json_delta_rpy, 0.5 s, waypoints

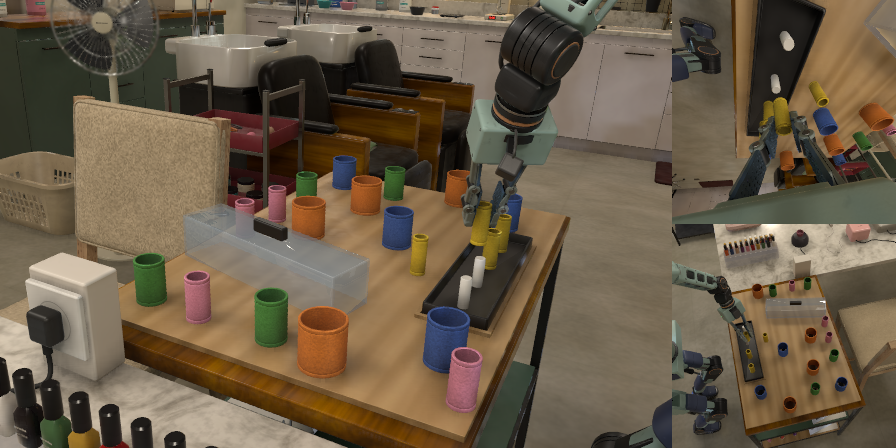R 410 13 124, 23 -40 -89, 87 49 0, 22. Base. Camera 231 885 443, 40 -84 -37, -90 -44 4

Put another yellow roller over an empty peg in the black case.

{"arm": {"position": {"x": -6.8, "y": 11.3, "z": -9.7}, "rotation": {"roll": 0.8, "pitch": 0.9, "yaw": 0.2}, "grip": 0.00}, "base": {"forward": -0.3, "left": -0.1, "turn_left": 0.0}}
